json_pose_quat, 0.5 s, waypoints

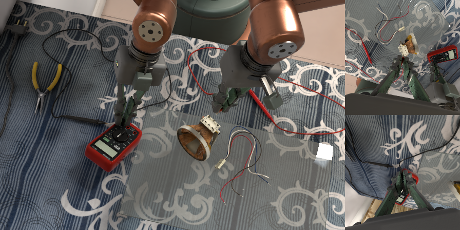R 580 -6 802, 43 -10 -90, -46 83 -31, 8. L 506 193 901, 11 -18 -98, 51 -84 21, 8. Camera 954 232 1805, -39 -12 -91, -39 92 4
{"right": {"position": [0.580, -0.006, 0.802], "rotation": [0.197, -0.268, 0.937, -0.108], "gripper": 0.008}, "left": {"position": [0.506, 0.193, 0.901], "rotation": [0.100, 0.958, 0.268, 0.030], "gripper": 0.008}}

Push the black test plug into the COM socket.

{"right": {"position": [0.579, -0.007, 0.804], "rotation": [0.191, -0.267, 0.938, -0.108], "gripper": 0.000}, "left": {"position": [0.509, 0.193, 0.899], "rotation": [0.100, 0.958, 0.268, 0.029], "gripper": 0.000}}
